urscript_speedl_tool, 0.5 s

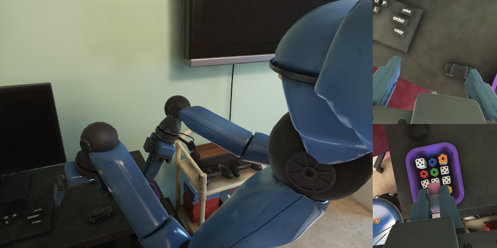R -108 469 657, -39 91 -16, -39 0 92, 17. L -271 452 548, -42 87 27, 79 21 57, 94. Camera 1282, 1 41 91, 100 -1 0

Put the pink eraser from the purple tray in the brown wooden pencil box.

speedl(in_tool([-0.001, 0.001, -0.013, 0.00, 0.00, 0.00]), a=5) # right
rq_move(255) # right
speedl(in_tool([0.000, 0.000, 0.000, 0.00, 0.00, 0.00]), a=5) # left
rq_move(0) # left
